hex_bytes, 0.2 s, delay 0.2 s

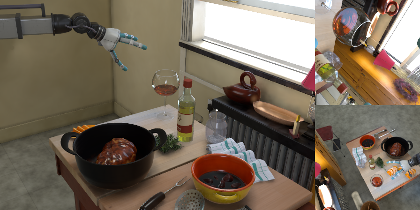R -91 421 1428, 81 52 26, 49 -85 17, 142, tips 0 -82 147, 71 41 147, -71 41 147. Camera 780, 1 42 91, 100 -1 0

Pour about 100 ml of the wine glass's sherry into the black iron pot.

80472B876800800800000800800800800800800800800800
